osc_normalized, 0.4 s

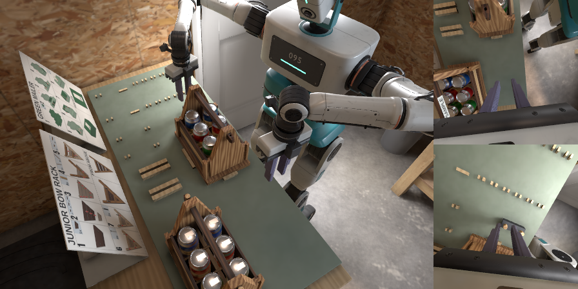R 328 -363 99, 1 0 -100, -100 -3 -1, 30. L 446 194 261, 0 0 -100, -97 23 0, 32. Base. Camera 883 424 967, -43 -46 -78, -73 68 0

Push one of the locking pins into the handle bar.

[0.000, 0.000, 0.000, 0.000, 0.000, 0.000, 0.53, 0.029, 0.262, -0.112, 0.000, 0.000, 0.000, 0.50, 0.000, 0.000, 0.000]
